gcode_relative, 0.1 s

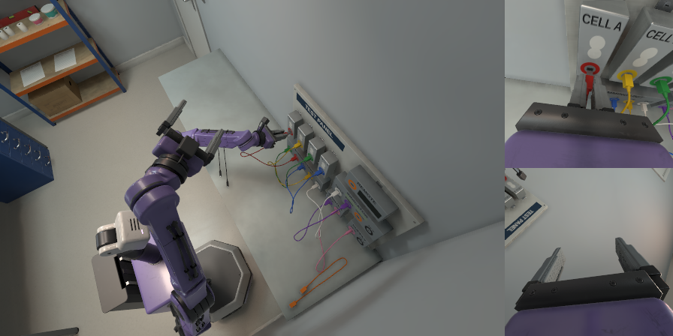R 406 61 784, 71 69 -16, -43 60 68, 94. L 726 233 257, 87 0 -49, 0 -100 0, 15. Base. Camera 388 -331 1235, 12 44 -89, 87 -48 -12

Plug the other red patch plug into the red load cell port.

T2 G91 G1 X3.4 Y-0.3 Z0.3 A0.0 B0.0 C0.0 S0.0
